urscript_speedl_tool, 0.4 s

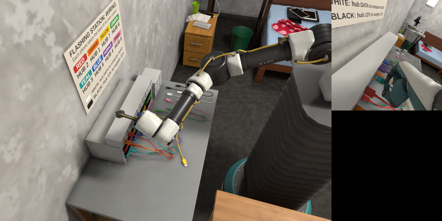R -101 825 598, -26 97 2, 21 3 98, 0, tips 17 38 107, 19 52 109, 7 44 63, -10 42 57, -22 42 51. Base. Camera 1768, 0 76 65, 100 0 0

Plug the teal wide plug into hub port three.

speedl(in_tool([0.013, 0.001, 0.003, 0.00, 0.00, 0.00]), a=5)
rq_move(254)
set_thumb([0.001, 0.010, -0.005])
set_index([0.001, -0.006, -0.005])
set_middle([0.000, 0.002, -0.002])
set_ring([0.000, 0.002, -0.002])
set_little([0.000, 0.000, 0.000])
set_base([0.000, 0.000, 0.000])
